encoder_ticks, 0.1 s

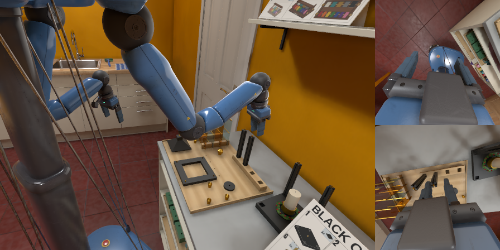R joints 23 26 94 -3 -109 9, 563 -434 235, 17 -12 -98, -55 -83 1, 33. L joints 6 -27 138 0 -99 0, 302 239 157, 20 2 -98, 10 -99 0, 94. Torso joints 831. Base. Camera -258 -640 671, 72 51 -48, 60 -79 6
2313,2343,3122,2019,813,2151,33,2114,1740,3621,2046,918,2047,94,831,0,0,2048

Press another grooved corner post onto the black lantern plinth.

2295,2332,3127,2020,817,2177,33,2112,1740,3622,2046,919,2049,94,831,0,0,2048
